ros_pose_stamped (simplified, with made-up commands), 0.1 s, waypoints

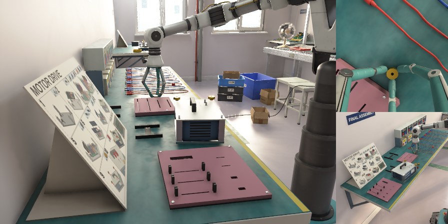R 567 -490 14, 0 0 -100, -100 0 0, 25, tips 0 -19 199, 16 10 199, -16 10 199. Base. Camera 876 765 361, -27 -91 -32, -96 29 -1
pose: {position: {x: 0.5667, y: -0.4902, z: 0.0144}, orientation: {x: -0.707, y: 0.707, z: 0.001, w: 0.000}}
gripper: {position: 0.0251}
thumb: {thumb_x: 0.0000, thumb_y: -0.0188, thumb_z: 0.1989}
index: {index_x: 0.0164, index_y: 0.0096, index_z: 0.1993}
middle: {middle_x: -0.0163, middle_y: 0.0099, middle_z: 0.1992}
base: {forward: 0.0000, left: 0.0000, turn_left: 0.000}

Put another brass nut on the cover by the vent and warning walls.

pose: {position: {x: 0.5672, y: -0.4905, z: 0.0152}, orientation: {x: -0.708, y: 0.706, z: -0.003, w: 0.003}}
gripper: {position: 0.0067}
thumb: {thumb_x: 0.0000, thumb_y: -0.0106, thumb_z: 0.1970}
index: {index_x: 0.0058, index_y: 0.0033, index_z: 0.1965}
middle: {middle_x: -0.0066, middle_y: 0.0034, middle_z: 0.1963}
base: {forward: 0.0000, left: 0.0002, turn_left: 0.000}
